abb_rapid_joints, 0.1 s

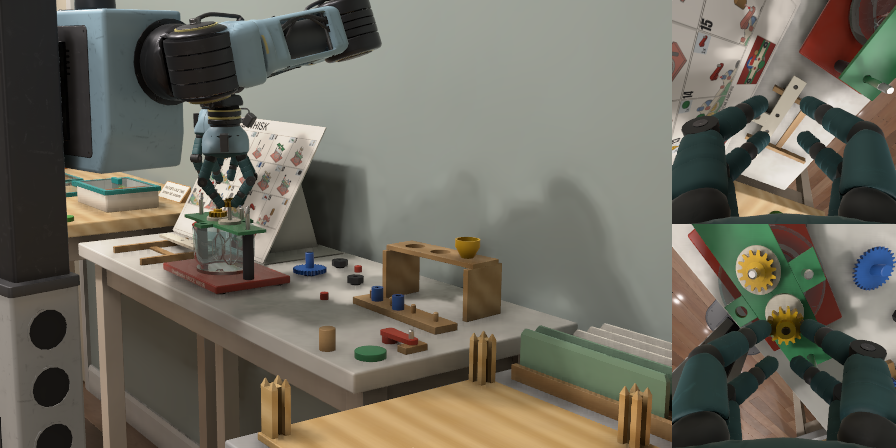R joints 102 7 -104 107 -84 75 -41, 337 51 155, 2 -1 -100, 75 -66 2, 23, tips 19 -18 131, 19 21 131, -19 13 129, -19 -13 129. L joints 106 56 -112 108 -84 79 -111, 459 238 171, 1 0 -100, -95 -32 0, 26, tips 18 21 131, 19 -21 131, -19 -21 131, -19 21 131. Torso joints 716. Base. Camera -755 -1329 430, 69 70 -18, 71 -70 0
T_ROB_R: MoveAbsJ [101.7,7.4,-104.3,107.5,-83.6,75.0,-40.7], vmax, fine, tool0;
T_ROB_R: g_MoveTo 23.4;
T_ROB_R: Set_thumb [18.7,-18.1,130.7];
T_ROB_R: Set_index [18.6,21.4,131.3];
T_ROB_R: Set_middle [-18.6,13.3,129.1];
T_ROB_R: Set_ring [-18.6,-13.2,129.1];
T_ROB_L: MoveAbsJ [106.4,56.1,-111.6,108.4,-84.0,79.4,-111.0], vmax, fine, tool0;
T_ROB_L: g_MoveTo 25.9;
T_ROB_L: Set_thumb [18.3,20.9,130.8];
T_ROB_L: Set_index [18.6,-21.2,131.3];
T_ROB_L: Set_middle [-18.6,-21.2,130.6];
T_ROB_L: Set_ring [-18.6,20.7,131.1];
Set_torso [716.4];
Set_base [0.0,0.0,0.0];

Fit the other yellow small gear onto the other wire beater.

T_ROB_R: MoveAbsJ [100.9,7.0,-105.3,107.1,-84.7,74.2,-40.6], vmax, fine, tool0;
T_ROB_R: g_MoveTo 8.6;
T_ROB_R: Set_thumb [18.6,-13.7,129.5];
T_ROB_R: Set_index [18.6,13.2,129.3];
T_ROB_R: Set_middle [-18.6,13.8,128.9];
T_ROB_R: Set_ring [-18.6,-13.7,128.9];
T_ROB_L: g_MoveTo 26.0;
T_ROB_L: Set_index [18.6,-21.2,131.8];
T_ROB_L: Set_middle [-18.6,-21.5,130.7];
T_ROB_L: Set_ring [-18.6,20.6,130.6];
Set_base [-0.2,-0.1,0.0];
